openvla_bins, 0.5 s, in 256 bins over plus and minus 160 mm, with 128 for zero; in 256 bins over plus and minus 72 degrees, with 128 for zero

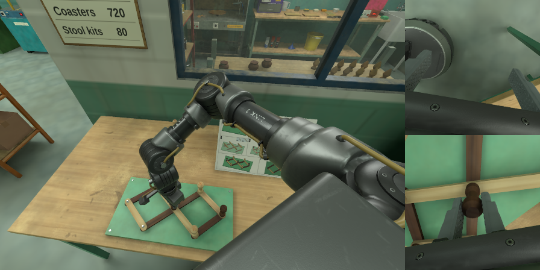R -118 264 681, 0 69 72, -74 -48 47, 25. L -530 472 383, 0 69 72, -63 -56 54, 110. Base. Camera 766, 0 -69 -72

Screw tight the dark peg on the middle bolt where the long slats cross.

128 128 128 129 201 204 1 128 128 128 128 128 128 255 128 128 128
